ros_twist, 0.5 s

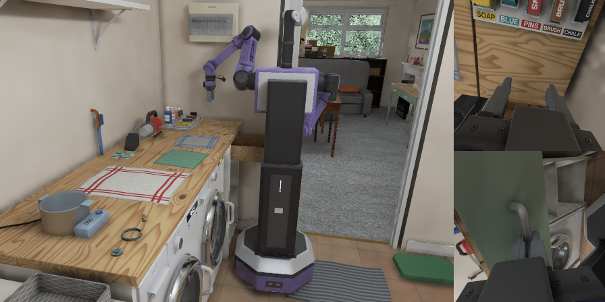R 258 16 800, 7 82 -57, -5 -57 -82, 12. L 308 469 1092, 0 0 -100, 99 -10 0, 60. Base. Camera -1886 112 1509, 94 10 -33, 11 -99 1

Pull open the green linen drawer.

right_twist: {linear: {x: -0.002, y: -0.025, z: 0.000}, angular: {x: 0.00, y: 0.00, z: 0.00}}
right_gripper: {position: 0.000}
left_twist: {linear: {x: 0.000, y: 0.000, z: 0.000}, angular: {x: 0.00, y: 0.00, z: 0.00}}
left_gripper: {position: 0.060}
cmd_vel: {linear: {x: 0.000, y: 0.000}, angular: {z: 0.000}}
